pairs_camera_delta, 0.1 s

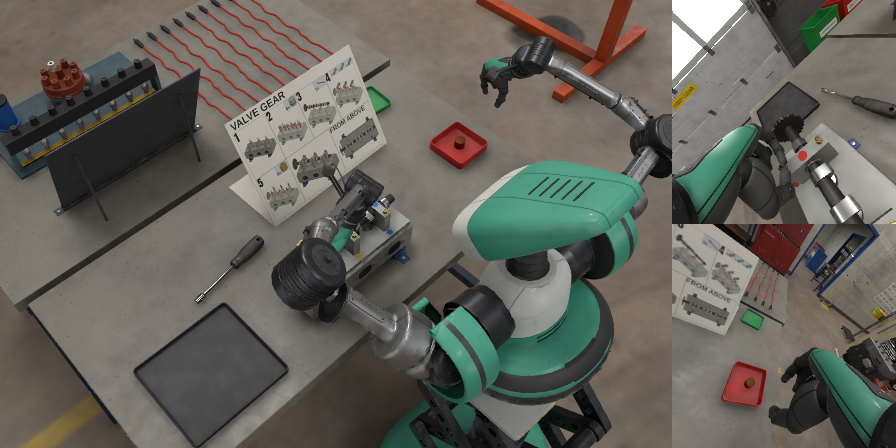R 385 -316 1682, 2 61 79, -43 -71 55, 23, tips 15 21 125, 15 73 125, 6 44 74, -10 40 66, -21 39 59. L -32 85 1504, 2 61 79, 81 -48 35, 0, tips 18 -35 106, 20 -55 107, 7 -45 62, -10 -43 56, -22 -42 51. Base. Camera 1404, -2 -61 -80

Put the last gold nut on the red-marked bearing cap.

R: position x=-1 y=+0 z=+0 rotation rx=+0.0 ry=+0.0 rz=-0.1 grip=-1 thumb thumb_x=+0 thumb_y=+0 thumb_z=+0 index index_x=+0 index_y=+0 index_z=+0 middle middle_x=+0 middle_y=+0 middle_z=+0 ring ring_x=+0 ring_y=+0 ring_z=-1 little little_x=+1 little_y=+0 little_z=+0 | L: position x=-1 y=+1 z=+1 rotation rx=+0.7 ry=+17.6 rz=+22.4 grip=-1 thumb thumb_x=+1 thumb_y=-7 thumb_z=-3 index index_x=+1 index_y=+7 index_z=-4 middle middle_x=+0 middle_y=+0 middle_z=+0 ring ring_x=+0 ring_y=+0 ring_z=+0 little little_x=+0 little_y=+0 little_z=+0 | base forward=+0 left=+0 turn_left=+0.0
